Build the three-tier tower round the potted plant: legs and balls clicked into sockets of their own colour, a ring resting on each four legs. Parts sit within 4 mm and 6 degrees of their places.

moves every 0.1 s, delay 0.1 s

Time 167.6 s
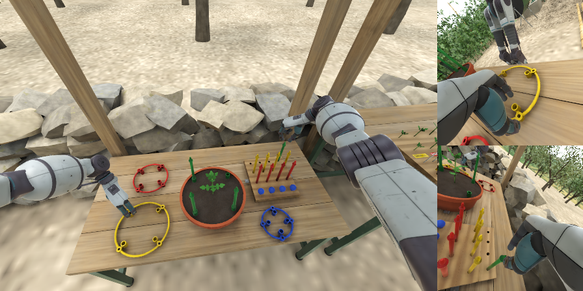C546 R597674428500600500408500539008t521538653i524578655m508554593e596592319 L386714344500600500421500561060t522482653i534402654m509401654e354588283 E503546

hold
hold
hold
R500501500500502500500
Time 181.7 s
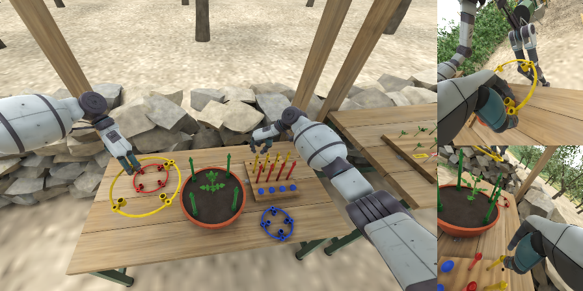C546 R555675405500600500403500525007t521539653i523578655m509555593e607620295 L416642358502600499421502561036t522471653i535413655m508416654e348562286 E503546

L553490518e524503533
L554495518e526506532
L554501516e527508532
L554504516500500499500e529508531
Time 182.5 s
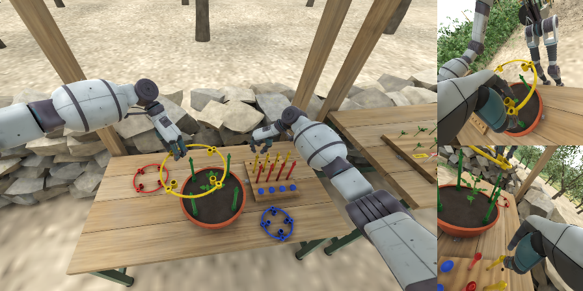C546 R555675406500600500403500525007t521539653i523578655m509555593e607620295 L460642372502600498421503562036t522471653i535413655m508416654e372568312 E503546

L530505508t502471492i497518496m501513496e520505514
L519502505e512503508
L508502501
hold
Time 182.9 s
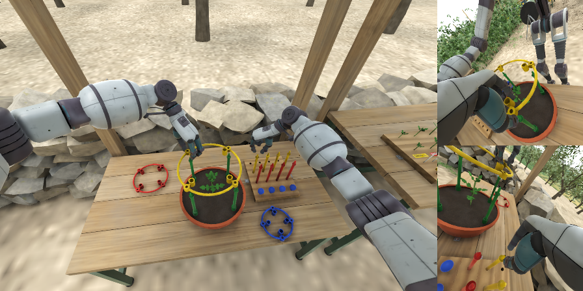C546 R555675406500600500403500525007t521539653i523578655m509555593e606620295 L471644374502600498421503562036t521471653i535413655m509415655e378569317 E503546

hold
L500499500500500499500
hold
hold
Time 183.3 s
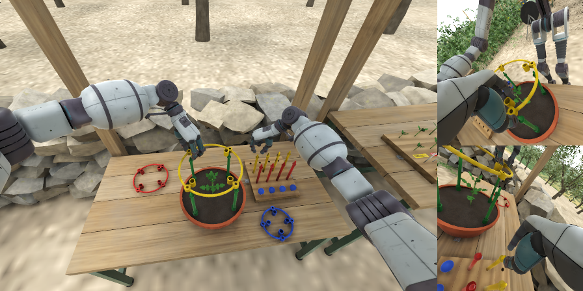C546 R555675405500600500403500525007t521539653i523578655m509555593e607620295 L472644374503600498421503562036t521471653i535413655m509415655e378569317 E503546

hold
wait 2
Lt504471492i496518495
hold
R500499500
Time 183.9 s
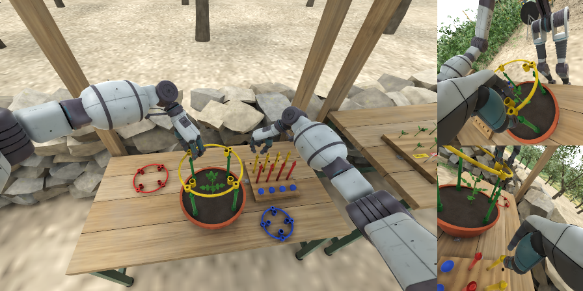C546 R555674405500600500403500525007t521539653i523578655m509555593e607620295 L472644374503600498421503562036t521471653i534413655m509415655e378569316 E503546

hold
hold
hold
L500504501499499500500
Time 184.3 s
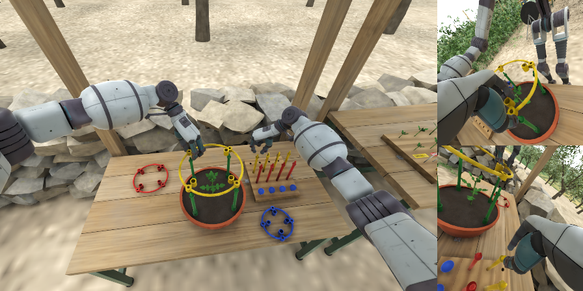C546 R555674405500600500403500525007t521539653i523578655m509555593e607620295 L472644374503600498421503562036t521471653i534413655m509415655e378569316 E503546

L500509501
L500513501500498500500
L500514501
L500511501
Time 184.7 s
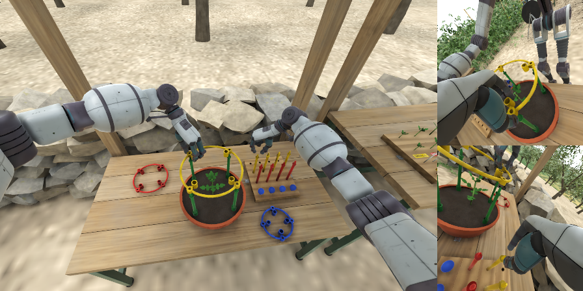C546 R555674405500600500403500525007t521539653i523578655m509555593e607620295 L471649375502600498420503560036t522471653i534413655m509416655e378571316 E503546

L500510500
L500510500
L500512500
L500511500e502502500
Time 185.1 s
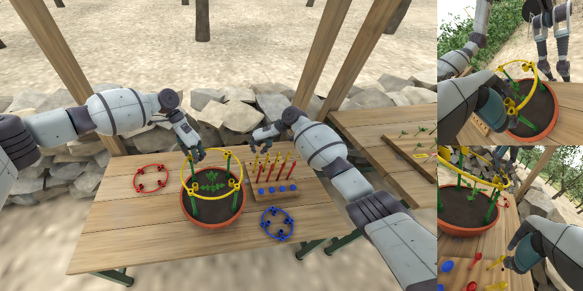C546 R555674405500600500403500525007t521539653i523578655m509555593e607620295 L471653375502600498420503560036t522471653i534413655m509416655e379574316 E503546

L500509500
hold
R500501500 L500502500
hold
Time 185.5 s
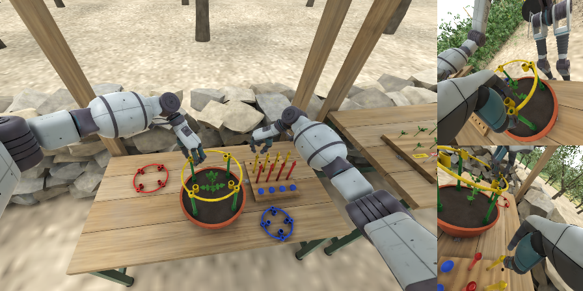C546 R555675406500600500403500525007t521539653i523578655m509555593e606620295 L471656375502600498420503560036t522471653i534413655m509416655e380575317 E503546

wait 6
L500499500
hold
hold
hold
R500503500 Lt502485497i498509498m500507498
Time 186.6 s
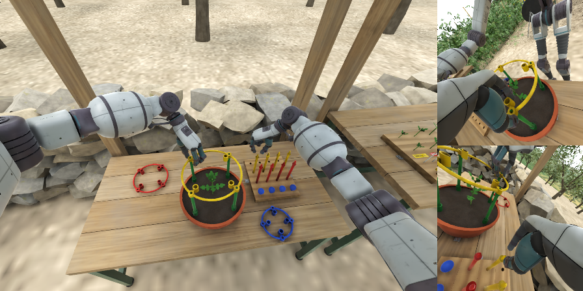C546 R555674406500600500403500525007t521539653i523578655m509555593e606620295 L471656375502600498420503560036t522471653i534413655m509416655e380574317 E503546

R500507500 Lt501500500i500501500m500501500
R500513500 Lt500501500i500499500m500499500
R501515500
R501514500 Lt499500500i500499500m500499500
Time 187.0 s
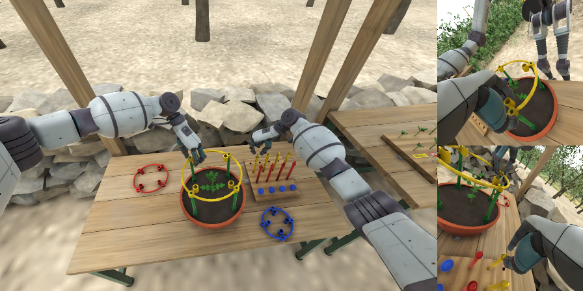C546 R555679406500600500403500525007t521539653i523578655m509555593e605621295 L471656375503600498420503560041t522473653i535411655m509414655e380574317 E503546

R501510500t500501500i500498500 L500499500
R500505499t500504500i501494500 L500494500t500503500i499497500m500496500
L500487500t500507499i499493499m500490499
Rt500504500i501494500 L498474500500499500500t500510500i499490499m501487499
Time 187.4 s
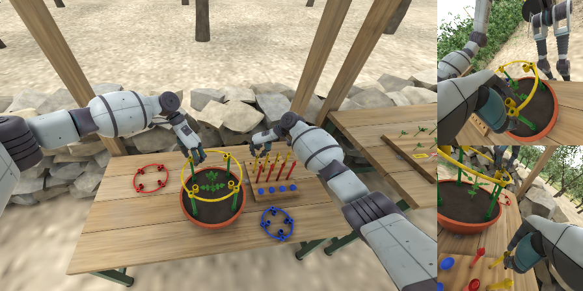C546 R555682406500600500403500525002t521542653i524573655m509555593e605621294 L472653375503600498420503560048t522476653i534407655m509409655e379574316 E503546

R500500500t500504500i500494500 L494465500500498500500t500506500i500494499m500491499e489483497
Rt500504500i500494500 L485466501500494500500i500498500m500497500e482481492
Rt501500500i500498499 L477474501500490500500
Rt501503499i501495498m500500499 L471485502499485500500
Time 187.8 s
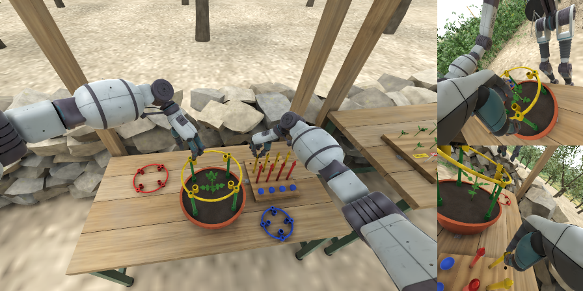C546 R555681405500600500403500525000t521543654i524569656m509555593e604621294 L466640375502600499415503553061t521483653i534401654m509401654e372567313 E503546

Rt501508498i501492497m500499496 L470492502499482500500
Rt501510497i502491497 L470499502500481500500
Rm500500496 L471503502500481500500e475495475
R500500500t501510497i502490497m500500496 L472508502500481500500e477496476
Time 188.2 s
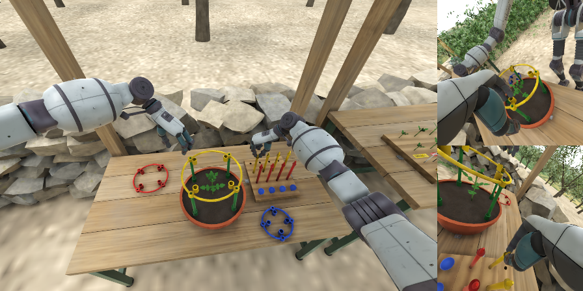C546 R555682405500600500403500525000t522544653i525569655m509554589e605621294 L454639376502600499404503529061t521483653i534402654m509402654e362565303 E503546

R500499500m500500496 L473511503500481500500e479498476
R500495500m500500496 L474516502500481500500e481502477
R500486501 L474516502500481500500e482500477
R499472500m500500496 L474518502501481500500
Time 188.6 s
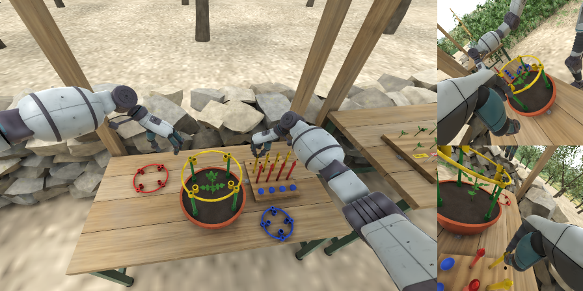C546 R555679406500600500403500525000t521545653i525568655m509554584e605621295 L443645377502600499400502502060t522483653i534402654m509402654e354565294 E503546

R499461498 L475520502501480500500
R496450495m500500497e515486502 L476523501500480500500
R492446492m500501498e515486502 L476525502500481500500
R490444489 L476527502500481501500
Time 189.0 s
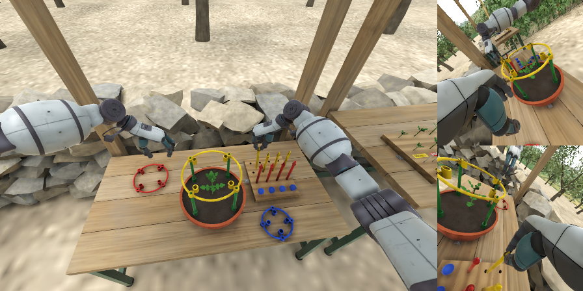C546 R553660404500600501403500525000t521545653i525568655m509554580e611616295 L433654378502600499403502474060t522483653i534402654m509402654e348566286 E503546

R487446487 L476530502501481501500
R486446486 L475532502501481500500
R484445485 L474535502501481500500e494503488
R482447484 L474538502501480501500e496503492
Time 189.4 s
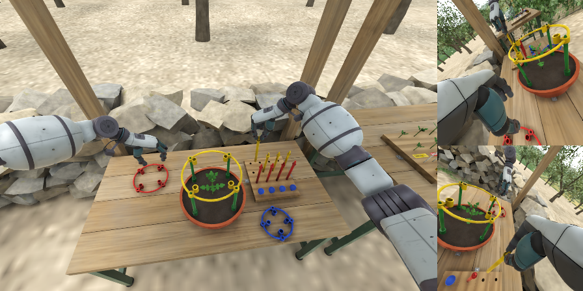C546 R548638398500600501403500526000t521545653i525568655m509555579e615612296 L423667379502600499414501449060t522483653i534402654m509402654e346568280 E503546

R481448484 L473541502501481501500e497505494
R479450483 L472544501500481501500
R477450482 L470546502500482501500
R473451480499499500500 L469546502501484500500
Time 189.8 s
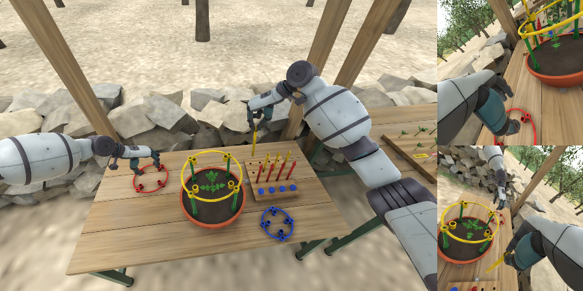C546 R539616391500600501403500526000t521545653i525568655m509555579e615607299 L411684379501600499431500428060t522483653i534402654m509402654e345570278 E503546

R470456477 L467548502501485500500
R465462475 L466548501501487501500e506515503
R461468473 L467545502501490501500e508516504
R458478469 L468541502500493501500
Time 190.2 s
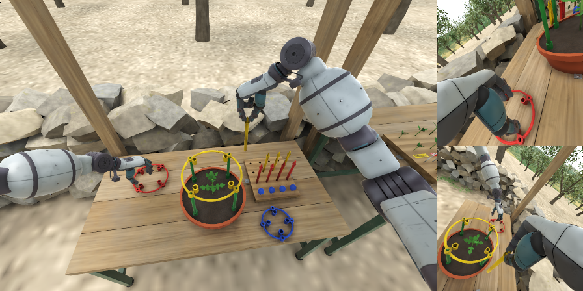C546 R525600381501600501403501525000t521545653i525568655m509555579e612603304 L398703380501600500445501416060t522483653i534402655m509402654e347577279 E503546

R456487466 L470536501500496501500
R455495464 L478526500
R455499464 L486515500
R456504463 L494505501
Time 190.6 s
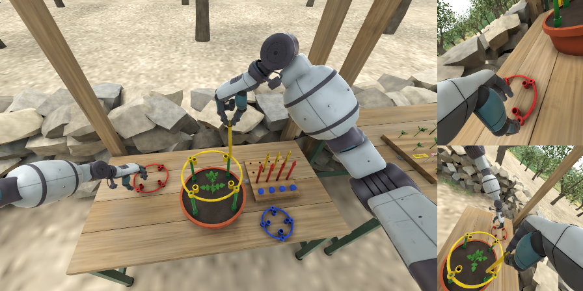C546 R507597367501600500403501525000t521545653i525568655m509555579e605606307 L389714380501600500448500414060t522483653i534402655m509402654e350586277 E503546

R458508462 L498502500
R458510461
R459510461
R462510464
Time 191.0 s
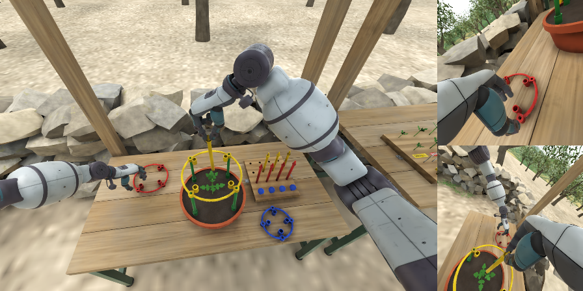C546 R489601351501600500403501525000t521545653i525568655m509555579e597611307 L388714381500600500448500415060t522483653i534402655m509402654e350587277 E503546

R468509468
R477506477t503509498m500501499
R486504485
R494502494
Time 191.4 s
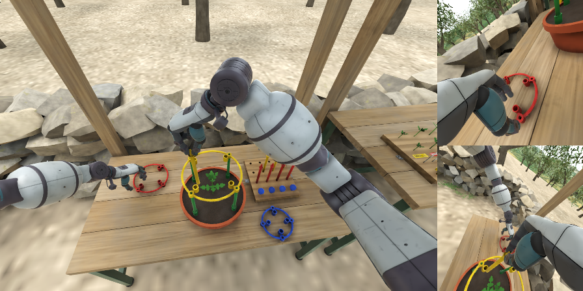C546 R479604341501600500403500525000t522545653i525568655m509556579e591615308 L388714381500600500448500415060t522483653i534402655m509402654e350587277 E503546

hold
hold
hold
hold
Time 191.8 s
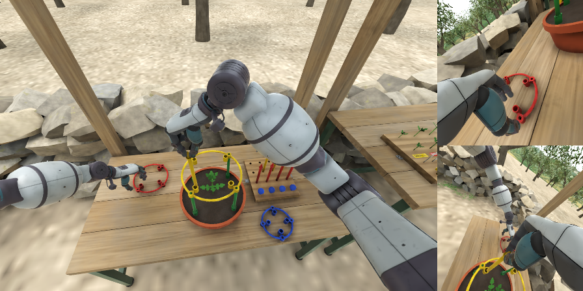C546 R478604340500600500403500525000t522545653i525568655m509556579e590615307 L388714381500600500448500415060t522483653i534402655m509402654e350587277 E503546

hold
hold
R498503500
R497506499
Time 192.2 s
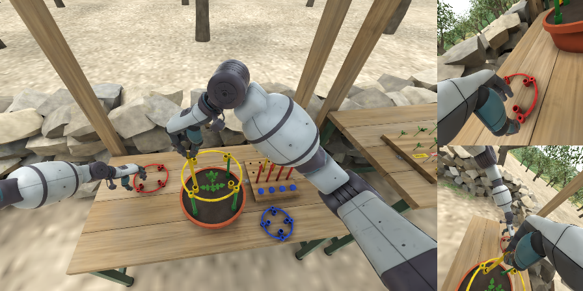C546 R478604341500600500403500525000t522545653i525568655m509556579e590615307 L388714381500600500448500415060t522483653i534402655m509402654e350587277 E503546

R497509499
R499508500
R500508500
R501508500 L500500500
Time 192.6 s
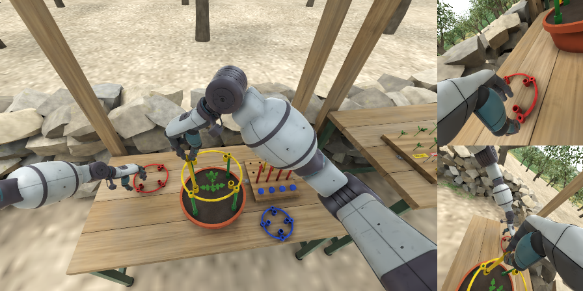C546 R477608340500600500403500525000t522545653i525568655m509556579e591617306 L388714381500600500448500415060t522483653i534402655m509402654e350587277 E503546

R501508500
R501507500
R501504500
hold
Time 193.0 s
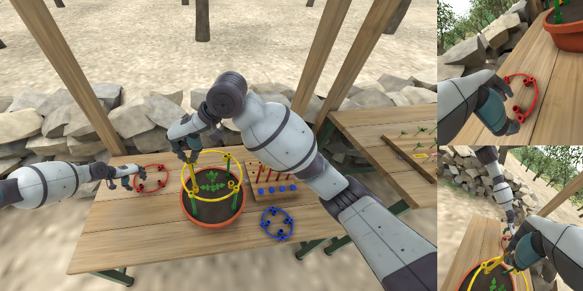C546 R478611340500600500403500525000t522545653i525568655m509556579e592618304 L388715381500600500448500415060t522483653i534402655m509402654e350587277 E503546

hold
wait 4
R501503500
R503506500
R504509500
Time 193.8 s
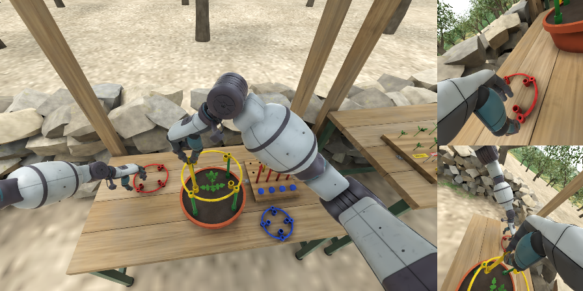C546 R478612340500600500403500525000t522545653i525568655m509556579e592619304 L388715381500600500448500415060t522483653i534402655m509402654e350587277 E503546

R503510500
R501512500
R501515500
R500516501
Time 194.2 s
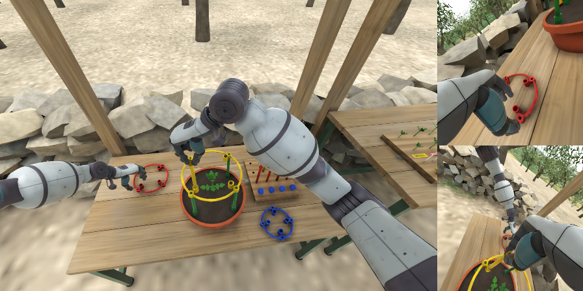C546 R479614341500600500403500525000t522544653i525568655m509556579e593620303 L388715381500600500448500415060t522483653i534402655m509402654e350587278 E503546

R500518501t500509497
R500518501
hold
hold
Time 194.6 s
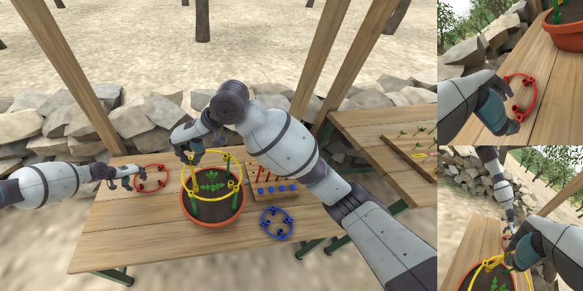C546 R479615341499600501403499525000t522543653i525567655m509556579e593620303 L388715381500600500448500415060t522483653i534402655m509402654e350587278 E503546

hold
R501513501
R501507501
R501502501
R501498501t501508498i501494498
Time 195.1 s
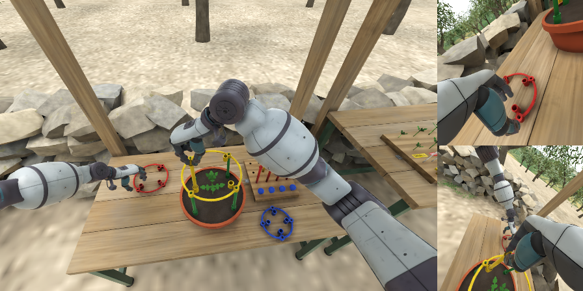C546 R479614340500600500403500525000t522543653i525567655m509556579e593620303 L388715380500600500448500415060t522483653i534402655m509402654e350587277 E503546

Rt500503499i500498499
R500498500t500499500i500500499
Ri500500499
Rt500499500i500501500
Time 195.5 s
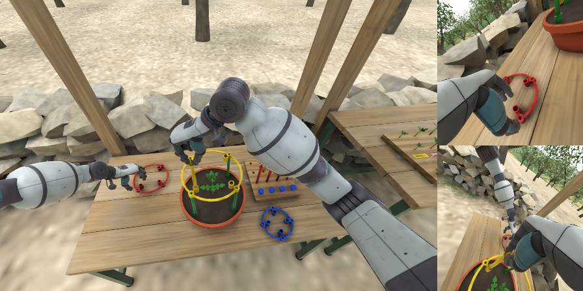C546 R479613340500600500403500525000t522542653i525568654m509556579e593619303 L388714381500600500448500415060t522483653i534402655m509402654e349586277 E503546

Rt500499500
R500501500t500497499i499503500
Rt500495500i499508500m500498503
Rm500499504
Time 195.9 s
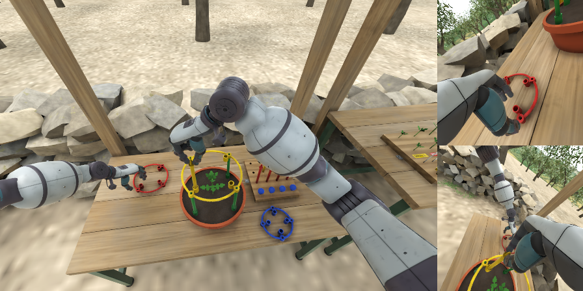C546 R479613340500600500403500525003t521540653i525570654m509556579e593619303 L388714381500600500448500415060t522483653i534402655m509402654e350587277 E503546

Rt500498500m500499509
R500500500t500501500i499503500m500501506
R500495500m500500504
R501487501m500500503
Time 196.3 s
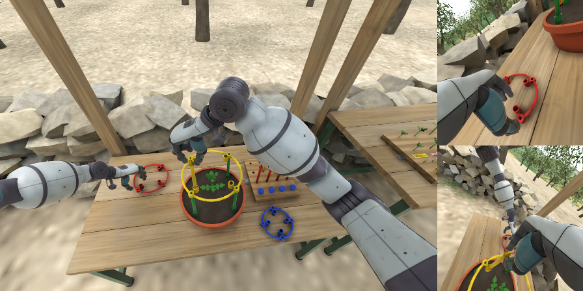C546 R479613340500600500403500525009t521537653i524578655m509555587e593619303 L388714381500600500448500415060t522483653i534402655m509402654e350587277 E503546

R503475503m500500503
R508467506m500500503
R517469514m500500503
R528478521e513487505
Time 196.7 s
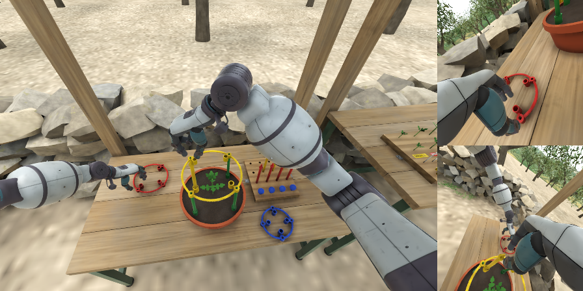C546 R482602342500600500403500525008t521538653i523578655m509555590e594612308 L388714381500600500448500415060t522483653i534402655m509402654e350587277 E503546

R537491529m500500502
R543503533
R544513534
R543521532
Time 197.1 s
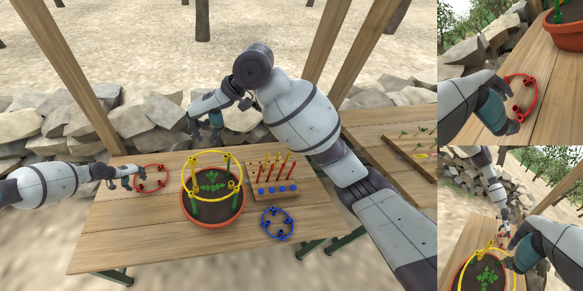C546 R497599354500600500403500525008t521538653i523578655m509555592e603610305 L388714380500600500448500415060t522483653i534402655m509402654e349586277 E503546

R540527530
R538530529
R536534528
R537536528
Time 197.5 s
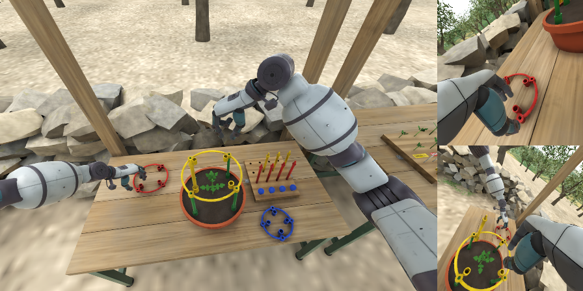C546 R513610366500600499403500525008t521538653i523578655m509555593e612612298 L388714380500600500448500415060t522483653i534402655m509402654e350586277 E503546

R536538526
R534538525
R532540524
R532541524
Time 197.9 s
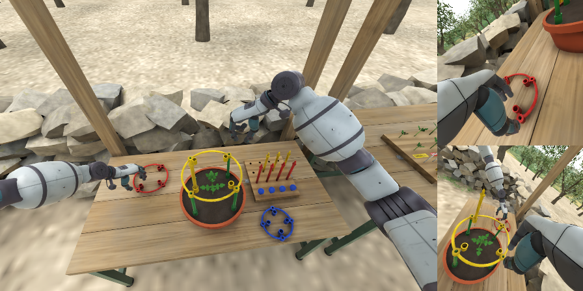C546 R528626377500600499403500525008t521538653i523578655m509555593e617614292 L388714380500600500448500415060t522483653i534402655m509402654e349586277 E503546

R532541524
R532541524
R532541524
R533541524
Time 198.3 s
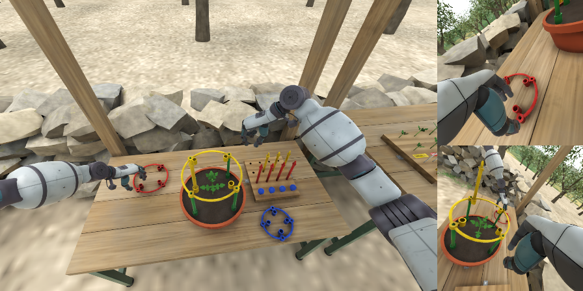C546 R541642387500600499403500524008t521538653i523578655m509555593e618616289 L388714380500600500448500415060t522483653i534402655m509402654e349586277 E503546

R533540524501501500500
R533540525
R533539525
R533537525
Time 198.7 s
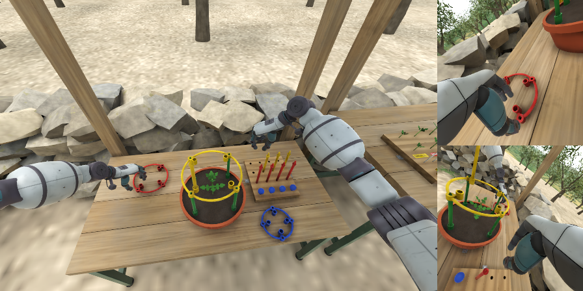C546 R555659397499600499403500525008t521538653i523578655m509555593e616617290 L388714380500600500448500415060t522483653i534402655m509402654e349586277 E503546

R532533524
R528528522
R520519516
R512512510
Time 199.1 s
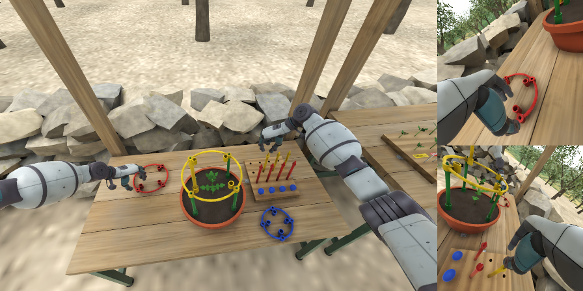C546 R568672406499600499403499525008t521538653i523578655m509555593e612616294 L388714380500600500448500415060t522483653i534402655m509402654e349586277 E503546

R505505505
hold
hold
R500500499
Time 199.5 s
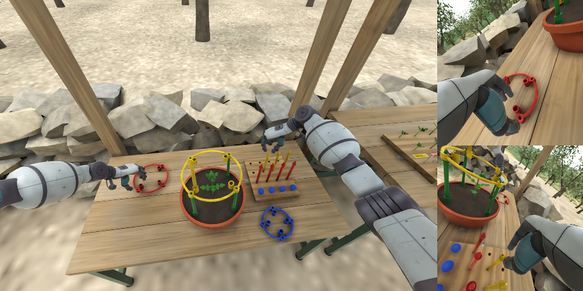C546 R570674408500600500403500525008t521538653i523578655m509555593e611616295 L388714380500600500448500415060t522483653i534402655m509402654e350586277 E503546

hold
R500500500
hold
hold
hold
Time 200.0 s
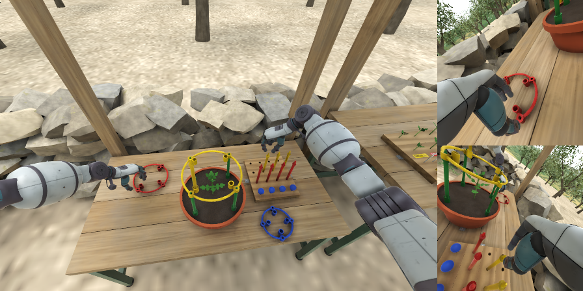C546 R570674407500600500403500525008t521538653i523578655m509555593e611616295 L388714380500600500448500415060t522483653i534402655m509402654e350586277 E503546

R500503500
R500507500
R500513500
R500515501
R500514501
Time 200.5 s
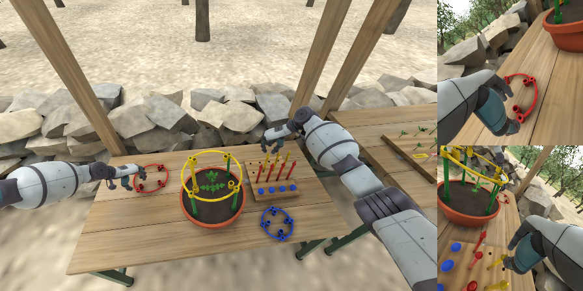C546 R570678407500600500403500525008t521538653i523578655m509555593e610617296 L388714380500600500448500415060t522483653i534402655m509402654e350586277 E503546

R500510500
hold
hold
R501500500
